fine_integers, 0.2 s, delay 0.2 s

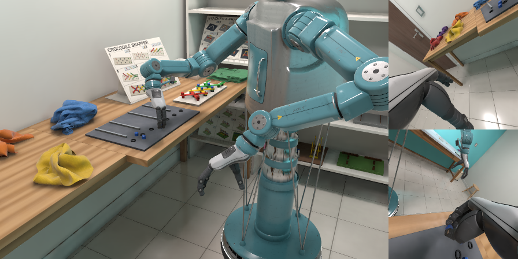R 499 -21 56, 0 0 -100, -8 100 0, 7, tips 15 35 124, 24 56 126, 7 58 125. L 348 400 27, 0 0 -100, -100 0 0, 96, tips 15 12 123, 21 -106 124, 4 -106 125. Base. Camera 540 1181 569, -13 -90 -41, -99 14 0
49899,-2070,5576,-1283,31379,29,687,1481,3527,12411,2434,5595,12580,665,5834,12475,34815,39973,2735,22209,-22219,-5,9600,1517,1195,12311,2120,-10564,12425,411,-10617,12530,0,0,0

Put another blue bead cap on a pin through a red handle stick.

46807,-7454,12209,-1286,31403,40,0,1585,4356,12193,2306,5082,12402,644,5500,12409,34831,39979,2745,22207,-22222,-7,9600,1516,1194,12311,2121,-10562,12426,411,-10615,12531,0,4,-1
